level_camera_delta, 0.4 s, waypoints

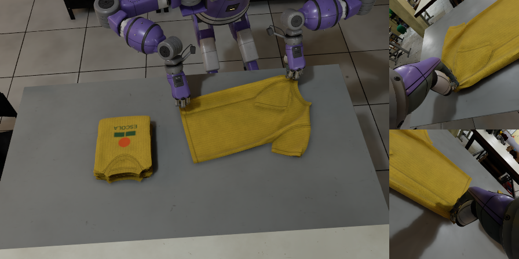R -109 1195 963, -5 99 16, 26 17 -95, 0, tips 15 46 121, 20 59 126, 4 55 125, -12 50 122. L 297 1194 1075, -5 99 16, -26 -17 95, 0, tips 14 -51 120, 21 -53 125, 3 -53 124, -12 -49 122. Base. Camera 1237, -5 82 57, 100 6 0

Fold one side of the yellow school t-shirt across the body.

R494515523501500500500t506532480i499472486m501488494r500501500 L493515522500500500501t507473482i498522488m502511494r500500500
